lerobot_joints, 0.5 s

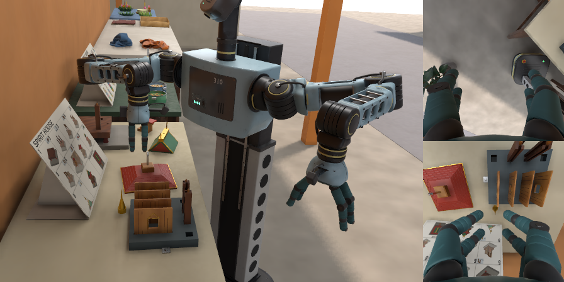R joints 87 37 -77 124 94 -102 37, 348 -83 983, -1 -2 -100, 64 77 -2, 32, tips 19 -24 131, 19 24 131, -19 23 131, -19 -24 131. L joints 56 116 -53 114 -75 89 -87, 304 506 1006, 0 0 -100, 0 -100 0, 112, tips 19 66 131, 19 -66 131, -19 -66 131, -19 66 131. Torso joints 666. Base. Camera 1068 800 1500, -71 -58 -40, -65 75 6
{"right_j1.pos": 86.6, "right_j2.pos": 36.7, "right_j3.pos": -77.1, "right_j4.pos": 124.3, "right_j5.pos": 94.0, "right_j6.pos": -101.6, "right_j7.pos": 37.2, "right_grip.pos": 28, "right_thumb_x.pos": 18.9, "right_thumb_y.pos": -24.1, "right_thumb_z.pos": 130.8, "right_index_x.pos": 18.6, "right_index_y.pos": 23.8, "right_index_z.pos": 130.9, "right_middle_x.pos": -18.6, "right_middle_y.pos": 23.5, "right_middle_z.pos": 131.0, "right_ring_x.pos": -18.6, "right_ring_y.pos": -23.8, "right_ring_z.pos": 131.0, "left_j1.pos": 56.1, "left_j2.pos": 116.0, "left_j3.pos": -53.2, "left_j4.pos": 114.3, "left_j5.pos": -74.8, "left_j6.pos": 89.2, "left_j7.pos": -87.2, "left_grip.pos": 100, "left_thumb_x.pos": 18.6, "left_thumb_y.pos": 66.1, "left_thumb_z.pos": 131.0, "left_index_x.pos": 18.6, "left_index_y.pos": -66.2, "left_index_z.pos": 131.0, "left_middle_x.pos": -18.6, "left_middle_y.pos": -66.2, "left_middle_z.pos": 131.0, "left_ring_x.pos": -18.6, "left_ring_y.pos": 66.2, "left_ring_z.pos": 131.0, "t1.pos": 666.4, "forward.pos": 0.0, "left.pos": 0.0, "turn_left.pos": 0.0}

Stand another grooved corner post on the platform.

{"right_j1.pos": 82.9, "right_j2.pos": 11.2, "right_j3.pos": -87.1, "right_j4.pos": 115.7, "right_j5.pos": 84.2, "right_j6.pos": -94.6, "right_j7.pos": 53.5, "right_grip.pos": 28, "right_thumb_x.pos": 18.9, "right_thumb_y.pos": -24.1, "right_thumb_z.pos": 130.9, "right_index_x.pos": 18.6, "right_index_y.pos": 23.9, "right_index_z.pos": 130.9, "right_middle_x.pos": -18.6, "right_middle_y.pos": 23.8, "right_middle_z.pos": 131.1, "right_ring_x.pos": -18.6, "right_ring_y.pos": -24.1, "right_ring_z.pos": 131.0, "left_j1.pos": 56.1, "left_j2.pos": 116.1, "left_j3.pos": -53.3, "left_j4.pos": 114.5, "left_j5.pos": -74.8, "left_j6.pos": 89.1, "left_j7.pos": -87.0, "left_grip.pos": 100, "left_thumb_x.pos": 18.6, "left_thumb_y.pos": 66.1, "left_thumb_z.pos": 131.0, "left_index_x.pos": 18.6, "left_index_y.pos": -66.2, "left_index_z.pos": 131.0, "left_middle_x.pos": -18.6, "left_middle_y.pos": -66.2, "left_middle_z.pos": 131.0, "left_ring_x.pos": -18.6, "left_ring_y.pos": 66.2, "left_ring_z.pos": 131.0, "t1.pos": 667.4, "forward.pos": 0.0, "left.pos": 0.0, "turn_left.pos": 0.0}
